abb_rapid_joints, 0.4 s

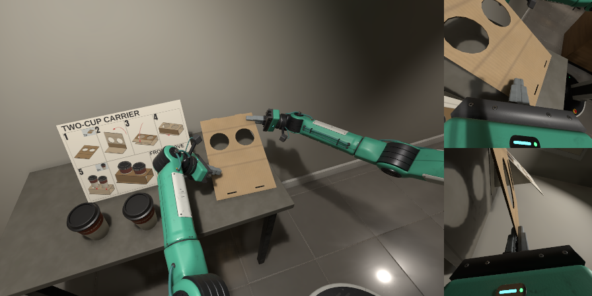R joints 53 7 -36 40 -44 41 148, 875 -23 112, 55 83 11, -34 10 94, 2. L joints 58 31 -45 59 -81 88 -70, 727 219 72, -6 -73 -68, -99 -2 11, 0. Torso joints 596. Base. Camera 278 420 689, 63 -32 -71, -50 -86 -6
T_ROB_R: MoveAbsJ [53.3,7.2,-35.8,40.4,-44.0,41.1,147.6], vmax, fine, tool0;
T_ROB_R: g_MoveTo 2.3;
T_ROB_L: MoveAbsJ [58.5,31.4,-45.0,58.8,-80.7,87.7,-69.9], vmax, fine, tool0;
T_ROB_L: g_MoveTo 0.0;
Set_torso [595.7];
Set_base [0.0,0.0,0.0];

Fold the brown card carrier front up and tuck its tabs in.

T_ROB_R: MoveAbsJ [52.5,7.1,-33.9,42.2,-44.3,42.4,139.4], vmax, fine, tool0;
T_ROB_R: g_MoveTo 0.0;
T_ROB_L: MoveAbsJ [58.0,30.6,-46.0,53.5,-79.3,92.6,-79.5], vmax, fine, tool0;
